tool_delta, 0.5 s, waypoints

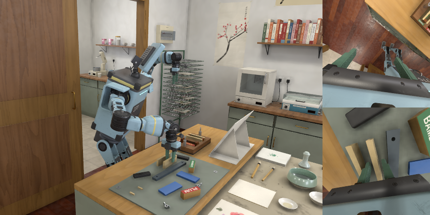R 84 696 1393, 0 100 1, 80 0 -60, 31. L 134 341 2154, 0 100 0, -25 0 -97, 110. Base. Camera 742, 1 26 97, 100 -4 0

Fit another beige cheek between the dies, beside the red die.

R500500500500500500477 L500500500 B500500500
